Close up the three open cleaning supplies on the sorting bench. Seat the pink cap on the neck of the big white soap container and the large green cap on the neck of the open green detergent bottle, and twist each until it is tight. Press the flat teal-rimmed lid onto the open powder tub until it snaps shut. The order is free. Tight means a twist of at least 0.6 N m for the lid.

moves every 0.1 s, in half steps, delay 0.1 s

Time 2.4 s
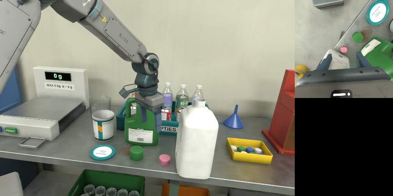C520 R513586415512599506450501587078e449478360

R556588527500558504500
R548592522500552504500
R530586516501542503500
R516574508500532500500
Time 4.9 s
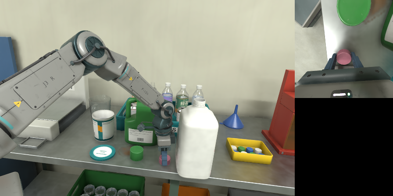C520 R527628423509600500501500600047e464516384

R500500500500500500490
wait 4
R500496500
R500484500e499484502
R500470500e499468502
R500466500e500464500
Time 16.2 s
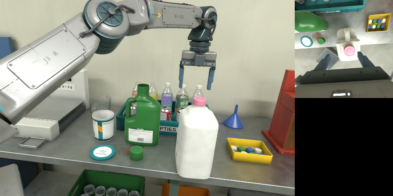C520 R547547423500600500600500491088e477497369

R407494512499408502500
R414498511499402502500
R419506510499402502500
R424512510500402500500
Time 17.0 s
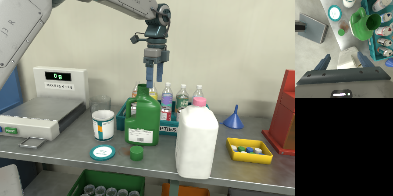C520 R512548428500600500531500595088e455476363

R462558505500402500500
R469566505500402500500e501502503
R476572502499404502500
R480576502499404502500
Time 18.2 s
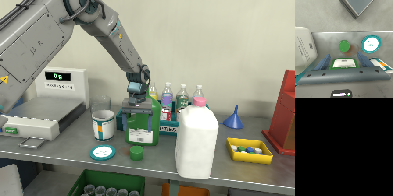C520 R498600430500600500400500507088e465487369

R500538500
R500514500502500501500
hold
hold
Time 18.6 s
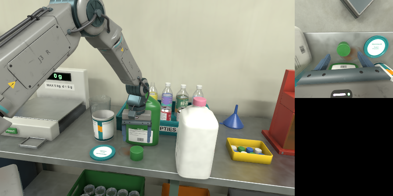C520 R498609430500600500400500507088e466492372

R501514498
R502532497
R502548497
R501552498
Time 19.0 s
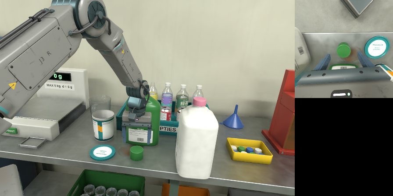C520 R498612430500600500400500507088e467494373

R500550500
R498544499
R500534500
R500524500
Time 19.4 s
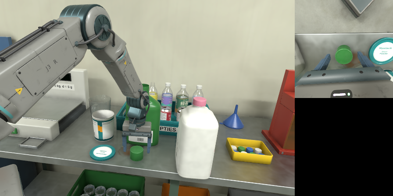C520 R498623430500600500400500507088e469500376

R500514500
hold
hold
hold
R500498500500500500460
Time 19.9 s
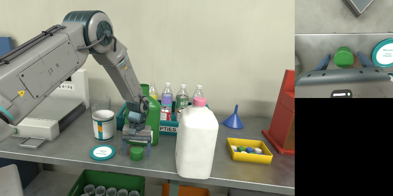C520 R498626430500600500400500507088e470502377

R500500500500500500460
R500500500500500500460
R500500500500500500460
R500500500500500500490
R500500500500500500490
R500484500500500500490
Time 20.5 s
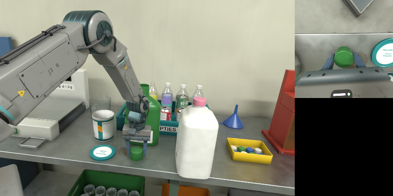C520 R498626430500600500400500507057e470502377

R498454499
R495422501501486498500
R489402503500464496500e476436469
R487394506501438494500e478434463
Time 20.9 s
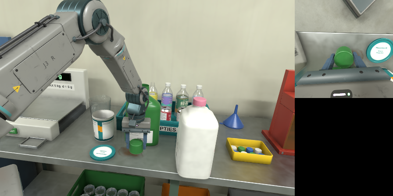C520 R497615430501600501400501500058e468496374

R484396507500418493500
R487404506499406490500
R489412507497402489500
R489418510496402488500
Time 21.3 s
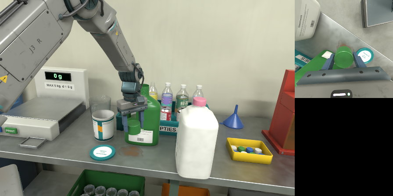C520 R494594431507600503418507444058e465483366

R490420513494402487500
R490420517495402485500
R489418522492402486500
R490416532490404485500
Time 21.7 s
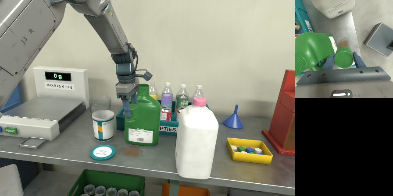C520 R492577434513599507475510404057e464476358

R489414545489406484500
R489414557490420485500
R489416568493444489500
R491430569494468494500
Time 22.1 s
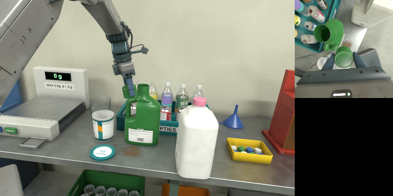C520 R490559444519598510536502407057e464474356

R494448564
R495470546
R498486522
hold
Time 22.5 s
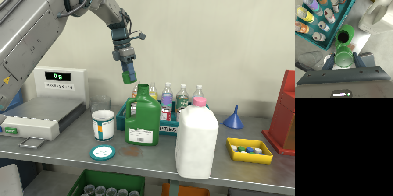C520 R488549456520598509545500411057e463480363

hold
hold
hold
R516506505
R532512512
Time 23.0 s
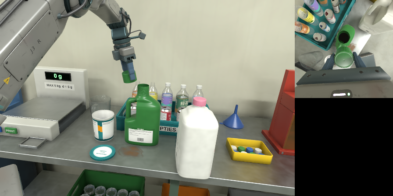C520 R488549456520598510544500410057e463480364

R545516518
R546516521
R541514518
R534512513
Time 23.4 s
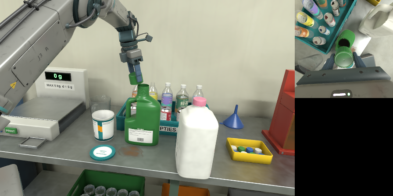C520 R496552459520598509544500410057e466486368

R521512508
R510514503
R506510501
R508504502
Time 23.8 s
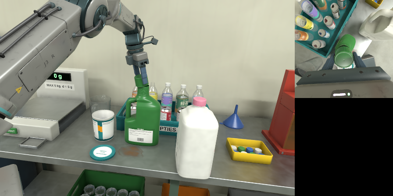C520 R501555461520598510544500410057e468491370

R510500503
R507500504
R505502503498500508500
R505504503494500513500
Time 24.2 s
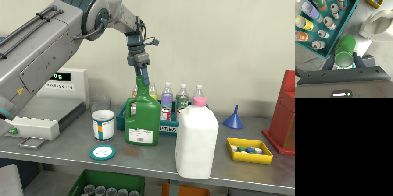C520 R502555462520598509545500410057e469492371

R506508501491500518500
R503508502490500517500
R503512502490500517500
R502514501492500516500
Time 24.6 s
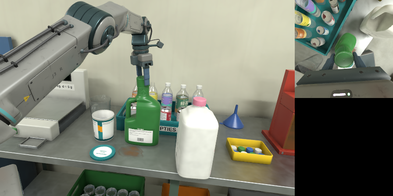C520 R503556462508600504545500411057e471502376

R500510500496500511500
R498504499498500503500
hold
hold
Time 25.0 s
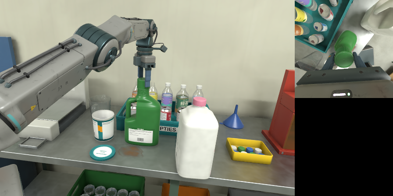C520 R503558462500600500545500411057e472512381

hold
R500512500
R498526499
R500532500
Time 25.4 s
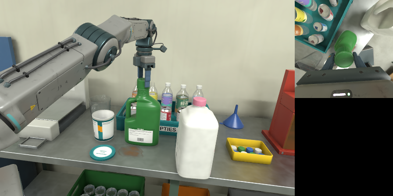C520 R503559462500600500545500411057e472511380

R500530500500504500500
R500520500500528500500
R501512498500556500500
R502514501498584499500
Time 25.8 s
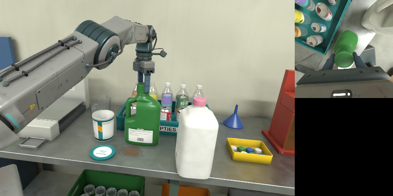C520 R503563462500600501538501407057e473510379

R501516503498604499500
R501518503500614500500
R501520503500616500500
R501522503500616500500
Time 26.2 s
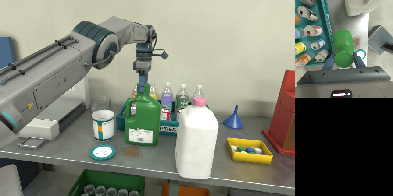C520 R503564462500600501471500404057e472510380

R500524504498616499500
R501526505498616499500
R501528505500614500500
R501530505501614498500
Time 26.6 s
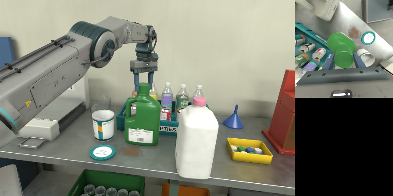C520 R503564462500600500410500456057e471510381

R503532507499616497500
R503534507499616497500
R503536507499616497500
R503538507499616497500
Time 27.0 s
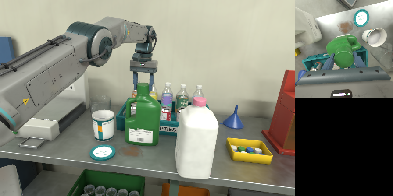C520 R503564462500600500406499535057e469510381

R505540508498616499500
R505542508498616499500
R505544508498616499500
R505544508498616499500
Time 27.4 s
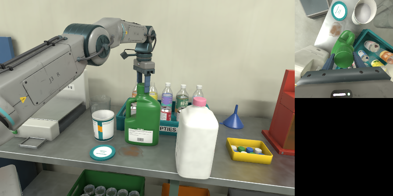C520 R503564462500600501462499592057e468510382

R505546508498616499500
R505546508498616499500
R505546508498614499500
R506546506498600499500
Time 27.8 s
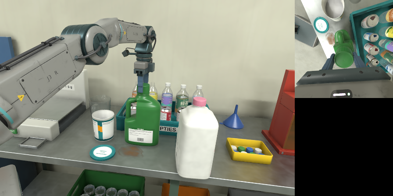C520 R503564462500600501541499591057e466511383

R506546506498582499500
R504546505498562499500
R504546505498548499500
R504546505498540499500
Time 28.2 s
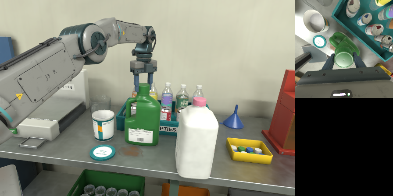C520 R503564462500600501585500553057e465511383

R504548505498536499500
R506550506498528499500
R505550508498518499500
hold
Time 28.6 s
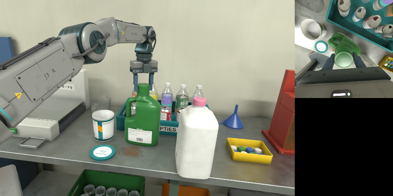C520 R503564462500600501594500535057e465510383

hold
R502526504498504499500
R500506500498500499500
R500500500
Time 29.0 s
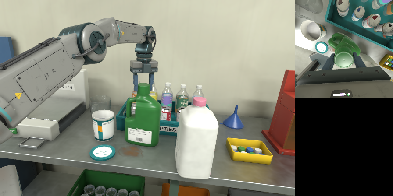C520 R503564462500600501594500533057e465510383

R500500500498500499540
R500500500498500499540
R498500499498500499536
hold
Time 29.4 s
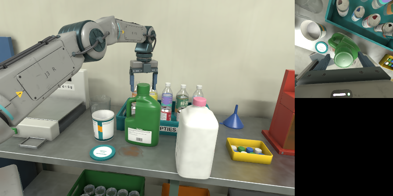C520 R503564462500600500594500533097e464509383

hold
hold
R503496499
R501472498
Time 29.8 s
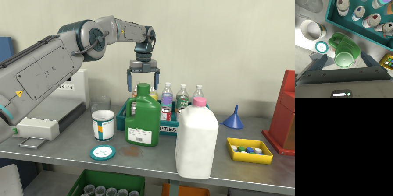C520 R503564462500600500594500533110e464509383

R497446493
R486434473500498500500
R475438452500496500500
R461444432500490500500
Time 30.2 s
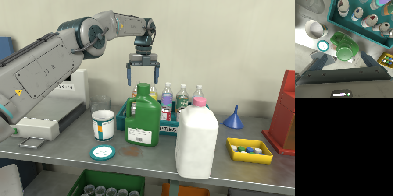C520 R502556460500600500594500534110e463504381

R449454422500482500500
R437468418499474502500
R425480420499470502500
R420492424499466502500
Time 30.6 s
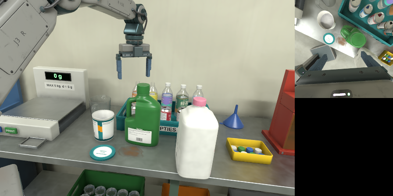C520 R491546445500600500589500545110e452479367

R414502430500462500500
R419526440498460499500
R428556452497460501500
R447584472497460501500
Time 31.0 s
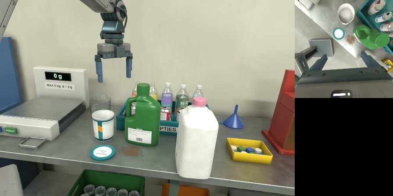C520 R474546431501600501575499567110e443465351

R467600489499460502500
R480606502499460502500
R491610511499460502500
R500610516500464500500
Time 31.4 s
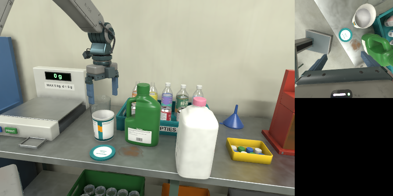C520 R466566427500600500552500585110e443466353

R503610518500468500500
R503608518500472500500
R502608520502478501500
R503606518502486501500
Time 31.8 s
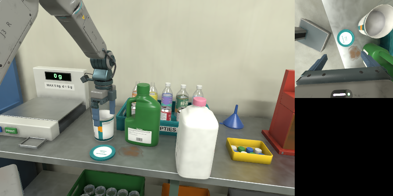C520 R466589431500600499530501595110e447476365

R501606514
R499596509500498500500
R500578504
R502548501
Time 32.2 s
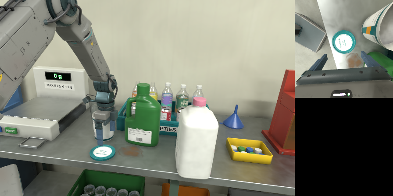C520 R466611434500600499524501597110e450488376

R500520500
R500502500
hold
hold
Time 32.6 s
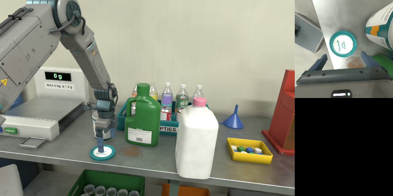C520 R466617434500600500524500597110e451492378

hold
R498518499
R498534499
R499546497
R500544500
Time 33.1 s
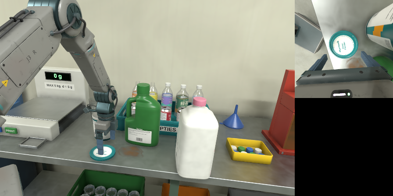C520 R466620434500600500524501597110e451495380

R501536498
R500526500
R500514500
hold
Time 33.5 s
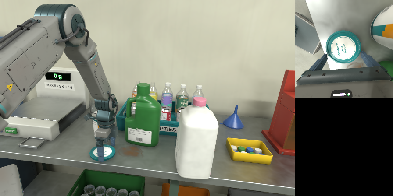C520 R466628434500600500524500597110e452500382

hold
hold
R500500500500500500491
hold
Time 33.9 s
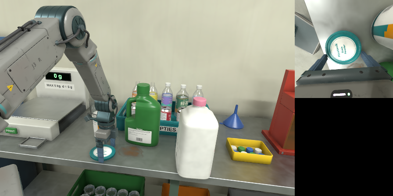C520 R466629434500600500524500597109e452500383

hold
hold
R501486498
R501462498500500500490
R500434500
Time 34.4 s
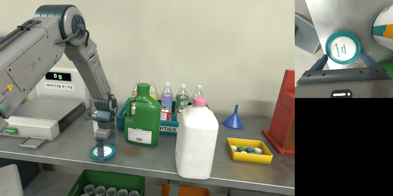C520 R466627434500600500524500597107e452500382

R500414500503498499500
R499404502504496500500e501436456
R499400502506492501500
R499402509509488501500
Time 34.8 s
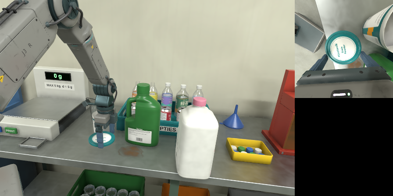C520 R466609434500600502522498598106e451488375

R499408521511488502500
R498426531509490501500
R498454543506492501500
R496480537504496500500
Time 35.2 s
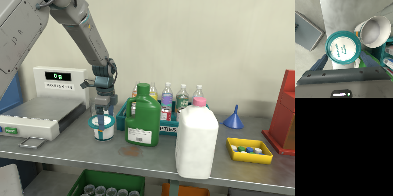C520 R466591439499600509514491599106e451478367

R498494520
R500498504
hold
hold
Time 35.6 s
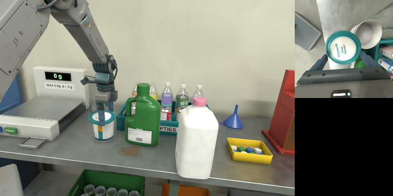C520 R465590443499599510513490599106e450479368

R497506521
R493510543
R490512559
R490512564
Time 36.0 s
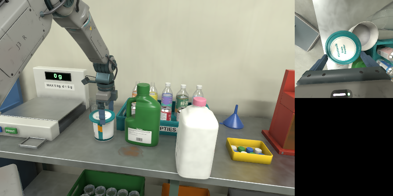C520 R465591449499599510513490599106e450482371

R490512564
R491514562
R491512558
R493510547
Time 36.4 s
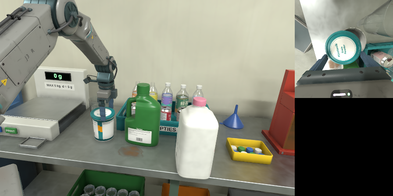C520 R462594462499599510513490599106e449492379

R494510529
R497512512
R499510506
R500504507
